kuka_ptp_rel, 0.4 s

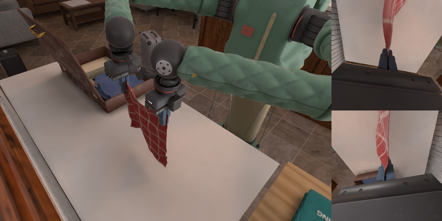R joints 103 34 -99 93 97 -91 -32, 842 -127 307, 2 -7 -100, 100 -1 2, 2. L joints 93 32 -85 92 94 -93 -30, 845 80 304, 1 -6 -100, -100 0 -1, 2. Torso joints 684. Base. Camera 1146 394 736, -52 -53 -67, -72 69 1

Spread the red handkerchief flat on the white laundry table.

R: PTP_REL {A1 -1.60, A2 0.49, A3 -1.80, A4 1.70, A5 -4.13, A6 4.29, A7 1.49}
R: GRIP(0.2)
L: PTP_REL {A1 -2.03, A2 0.42, A3 -1.45, A4 1.39, A5 -4.31, A6 3.49, A7 0.76}
L: GRIP(1.0)
SET_torso({t1 1.3})
